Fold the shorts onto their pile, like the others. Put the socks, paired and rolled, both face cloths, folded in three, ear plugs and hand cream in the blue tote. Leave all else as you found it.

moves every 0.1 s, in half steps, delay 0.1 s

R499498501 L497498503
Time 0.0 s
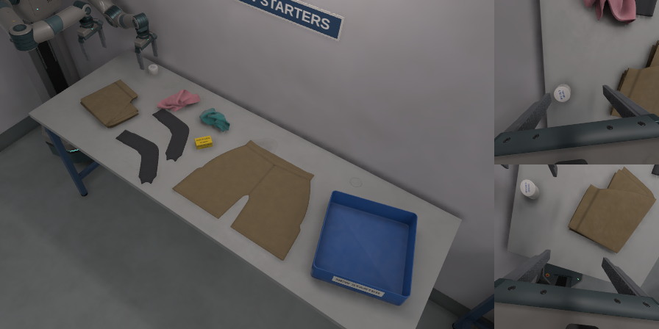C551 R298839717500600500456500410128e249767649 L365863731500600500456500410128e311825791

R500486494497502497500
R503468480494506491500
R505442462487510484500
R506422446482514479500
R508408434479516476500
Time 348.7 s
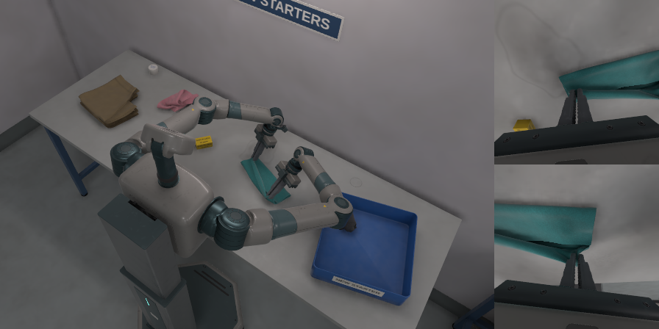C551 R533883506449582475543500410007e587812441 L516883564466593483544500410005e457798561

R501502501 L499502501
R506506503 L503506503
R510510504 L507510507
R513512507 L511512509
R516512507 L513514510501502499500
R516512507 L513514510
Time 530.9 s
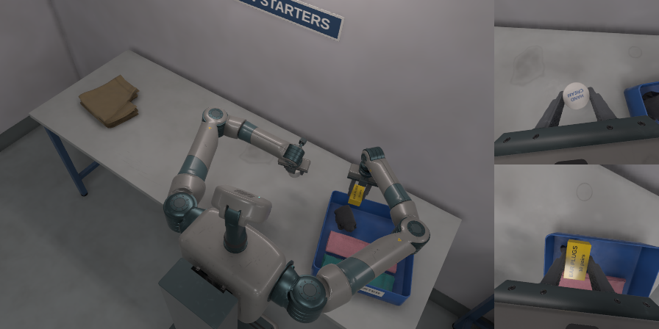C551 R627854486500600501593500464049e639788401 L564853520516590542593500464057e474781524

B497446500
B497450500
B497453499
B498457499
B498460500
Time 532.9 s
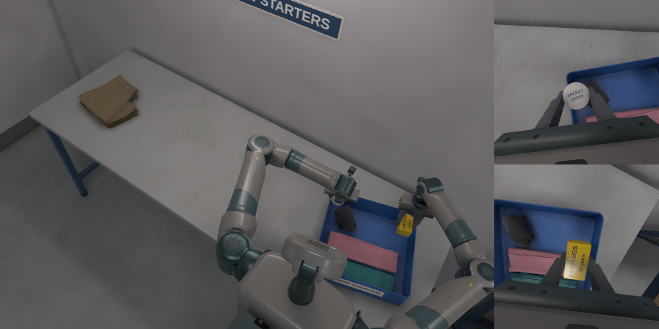C551 R669855452500600500593500464049e680788367 L605853485516590541593500463057e516781489

R497548545499496499500
R497560534
R497570517
R497574506
R499576499
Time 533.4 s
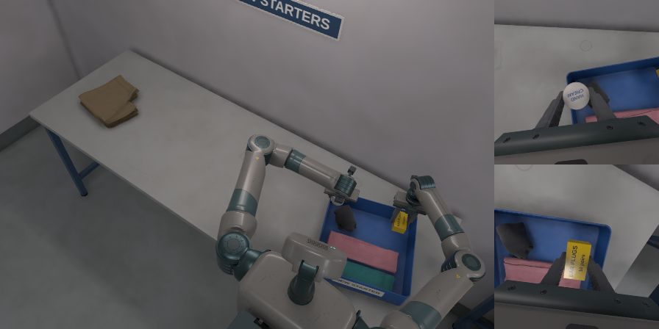C551 R668866461500600499594500465049e673793376 L605854486516590541593500463057e516781489

R499574499
R499574499
R499574499
R499562496
R499548496
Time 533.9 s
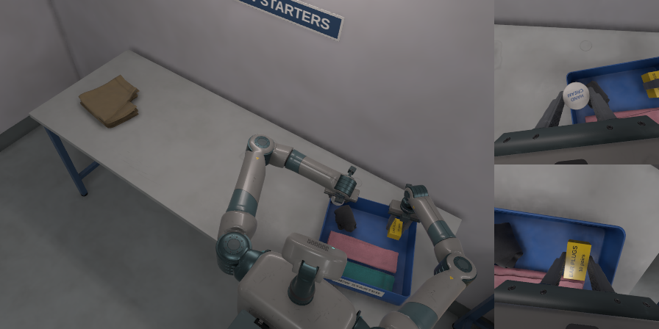C551 R668881461500600499594500465049e671801377 L605854485516590541593500463057e516781489

R499526496
hold
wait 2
R499498499
hold
R499500499
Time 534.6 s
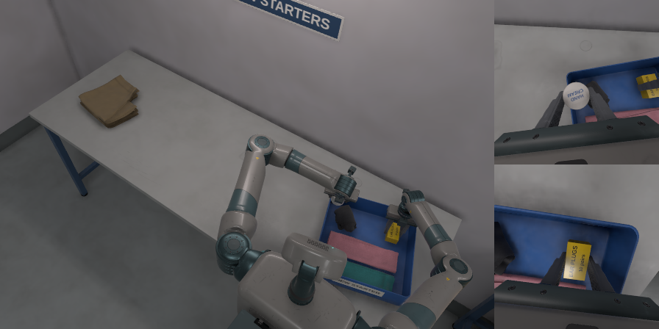C551 R668888461500600500594500465049e670805377 L605854485516590541593500463057e516781489

R499502499
R499506499
R499508499
R500510497
R500510497
R499510496
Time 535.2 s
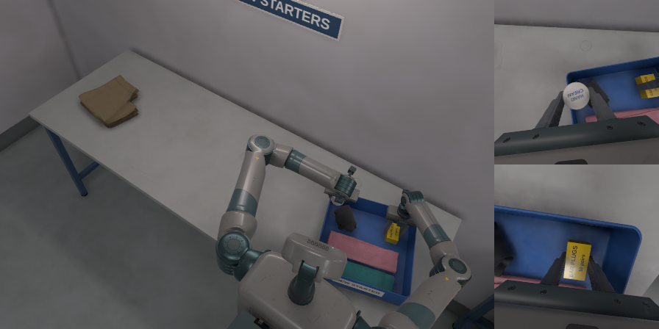C551 R668889461500600500594500465049e670806377 L605854485516590541593500463057e516781489

R497510497
R499498496
hold
hold
hold
